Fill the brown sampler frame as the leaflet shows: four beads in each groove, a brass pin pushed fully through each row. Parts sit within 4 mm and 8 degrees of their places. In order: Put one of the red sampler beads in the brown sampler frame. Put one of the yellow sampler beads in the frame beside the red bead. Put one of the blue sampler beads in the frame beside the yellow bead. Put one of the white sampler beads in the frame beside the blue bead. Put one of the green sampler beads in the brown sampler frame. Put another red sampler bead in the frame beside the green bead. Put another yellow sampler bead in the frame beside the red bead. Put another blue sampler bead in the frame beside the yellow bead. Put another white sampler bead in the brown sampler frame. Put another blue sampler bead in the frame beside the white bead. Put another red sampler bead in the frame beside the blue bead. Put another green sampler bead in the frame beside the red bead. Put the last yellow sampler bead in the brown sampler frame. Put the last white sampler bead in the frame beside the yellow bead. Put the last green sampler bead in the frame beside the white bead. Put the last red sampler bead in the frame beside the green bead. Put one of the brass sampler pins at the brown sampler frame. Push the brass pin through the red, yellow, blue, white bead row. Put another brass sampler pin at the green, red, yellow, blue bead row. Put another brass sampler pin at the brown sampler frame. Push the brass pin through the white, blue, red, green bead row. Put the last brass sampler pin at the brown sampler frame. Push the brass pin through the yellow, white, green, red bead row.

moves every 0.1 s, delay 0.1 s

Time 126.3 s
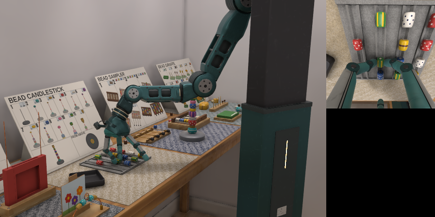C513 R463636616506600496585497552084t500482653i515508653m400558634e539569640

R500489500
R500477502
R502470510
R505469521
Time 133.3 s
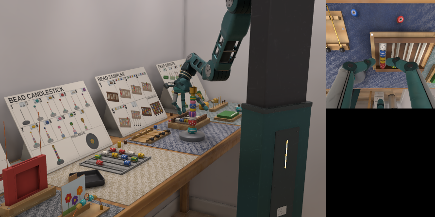C513 R523619741507600497586496551092t500477653i520512652m400558634e556563690

R454495475
R455496472
R458497467
R462497463
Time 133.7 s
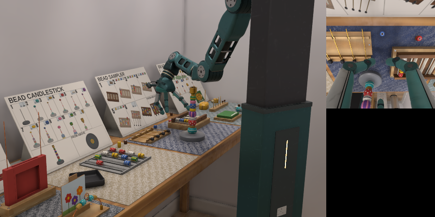C513 R505617731507600497586496551092t500477653i520512652m400558634e550563686

R466497459
R470498457
R474499454
R476499453
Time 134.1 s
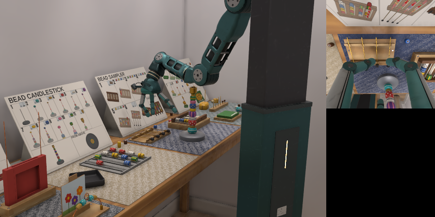C513 R490616714507600497586495551092t500477653i520512652m400558634e545566677

R478500452
R479500451
R479500451
R480501451
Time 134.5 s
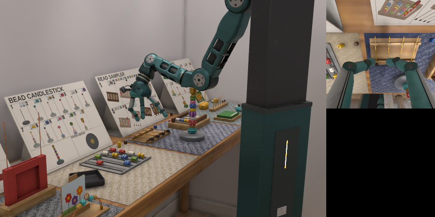C513 R479616693507600497586495551092t500477653i520512652m400558634e544569667

R481501451
R481501450
R481501450
R481502450
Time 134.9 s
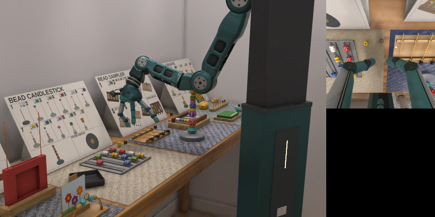C513 R471616672507600497586495551092t500477653i520512652m400558634e542570659

R481502450
R481503450
R481504451
R482506451
